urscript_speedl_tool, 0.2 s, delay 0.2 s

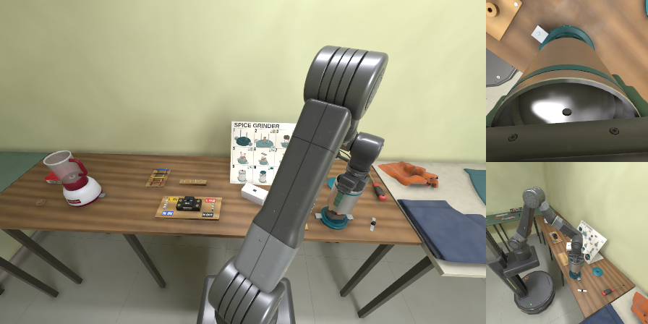R 379 591 506, 0 100 0, 74 0 67, 96. Base. Camera 738, 0 64 76, 100 0 0

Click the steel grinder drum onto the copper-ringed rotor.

speedl(in_tool([0.000, 0.000, 0.096, 0.00, 0.00, 0.00]), a=5)
rq_move(53)
set_base([0.000, 0.000, 0.00])
